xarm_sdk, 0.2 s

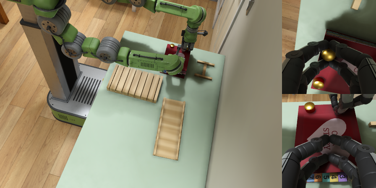R 633 -8 73, 3 71 -70, 100 -3 2, 0, tips 19 -5 146, 18 8 146, -18 5 145, -18 -8 145. L 672 104 64, 0 1 -100, 25 -97 -1, 0, tips 19 6 147, 18 -7 148, -18 -7 147, -18 7 147. Base. Camera 627 -961 1219, -9 51 -85, 96 26 6
right.set_servo_cartesian([632.6, -7.7, 72.7, 178.7, -45.2, 89.1])
right.set_gripper_position(0)
right.move_thumb(18.6, -5.0, 146.1)
right.move_index(18.4, 8.0, 146.2)
right.move_middle(-18.4, 5.5, 144.7)
right.move_ring(-18.4, -7.6, 144.5)
left.set_servo_cartesian([671.7, 103.9, 63.6, -179.7, 0.1, 14.7])
left.set_gripper_position(0)
left.move_thumb(18.6, 6.1, 147.2)
left.move_index(18.4, -7.5, 148.0)
left.move_middle(-18.4, -6.8, 147.2)
left.move_ring(-18.4, 6.7, 147.3)
base.move(0.0, 0.0, 0.0)

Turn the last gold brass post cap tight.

right.set_servo_cartesian([630.0, -7.2, 57.8, 180.1, -45.0, 88.2])
right.move_thumb(18.6, -2.3, 144.9)
right.move_index(18.4, 4.7, 144.3)
right.move_middle(-18.4, 3.3, 144.9)
right.move_ring(-18.4, -5.3, 144.8)
left.set_servo_cartesian([672.8, 103.5, 62.4, -179.9, 0.4, -10.4])
left.move_thumb(18.6, -10.5, 138.0)
left.move_index(18.4, 18.2, 133.3)
left.move_middle(-18.4, 16.7, 133.5)
left.move_ring(-18.4, -17.0, 133.7)
base.move(-0.1, 0.0, 0.0)
